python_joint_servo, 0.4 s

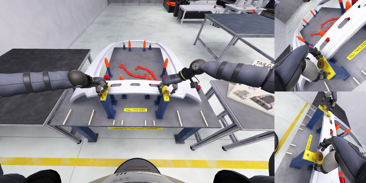R joints 95 52 -112 95 122 -44 -50, 528 -182 293, -1 0 -100, 23 97 0, 49, tips 15 15 124, 24 79 125, 7 79 125, -10 40 66, -22 40 59. L joints 99 57 -116 116 52 -49 64, 532 216 292, -1 0 -100, -98 22 1, 50, tips 15 -15 124, 24 -79 126, 6 -79 126, -10 -40 66, -21 -39 60. Torso joints 788. Base. Head 0 50. Camera 126 1 775, 64 0 -77, 0 -100 0
right.servo_j([1.666, 0.902, -1.956, 1.659, 2.122, -0.770, -0.881])
right.gripper.move(0.049)
right.move_thumb(0.015, 0.015, 0.124)
right.move_index(0.024, 0.079, 0.125)
right.move_middle(0.007, 0.079, 0.125)
right.move_ring(-0.010, 0.040, 0.066)
right.move_little(-0.022, 0.040, 0.059)
left.servo_j([1.726, 0.991, -2.027, 2.017, 0.911, -0.861, 1.109])
left.gripper.move(0.050)
left.move_thumb(0.015, -0.015, 0.124)
left.move_index(0.024, -0.079, 0.126)
left.move_middle(0.006, -0.079, 0.126)
left.move_ring(-0.010, -0.040, 0.066)
left.move_little(-0.021, -0.039, 0.060)
torso.move(0.788)
base.move(0.000, 0.000, 0.000)
head.move(0.001, 0.874)

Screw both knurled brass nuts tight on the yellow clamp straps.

right.servo_j([1.568, 0.663, -1.812, 1.275, 2.301, -1.394, -1.726])
right.move_thumb(0.014, 0.015, 0.124)
right.move_index(0.024, 0.078, 0.125)
left.servo_j([1.645, 0.761, -1.907, 1.984, 0.898, -1.517, 1.962])
left.move_middle(0.006, -0.080, 0.126)
left.move_ring(-0.010, -0.040, 0.065)
torso.move(0.783)
